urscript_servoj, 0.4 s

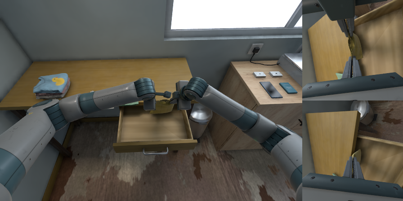R joints 41 34 -52 112 34 -82 -35, 655 -149 879, 51 17 -85, -86 1 -51, 5. L joints 60 16 -78 101 34 -82 -13, 655 -44 882, 49 -17 -85, -86 1 -50, 4. Torso joints 768. Base. Head -3 49. Camera 134 -5 1490, 66 -3 -75, -5 -100 0
servoj([0.7179, 0.5942, -0.9110, 1.9559, 0.5952, -1.4335, -0.6153]) # right
rq_move(245) # right
servoj([1.0435, 0.2792, -1.3682, 1.7613, 0.5961, -1.4283, -0.2233]) # left
rq_move(248) # left
set_torso([0.768])
set_base([0.000, 0.000, 0.0000])
set_head([-0.0504, 0.8508])

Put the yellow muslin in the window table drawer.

servoj([0.6775, 0.5976, -0.9254, 1.9462, 0.5585, -1.3922, -0.6122]) # right
rq_move(248) # right
servoj([1.0080, 0.2814, -1.3889, 1.7520, 0.5569, -1.4000, -0.2121]) # left
rq_move(254) # left
set_base([0.000, 0.000, -0.0001])
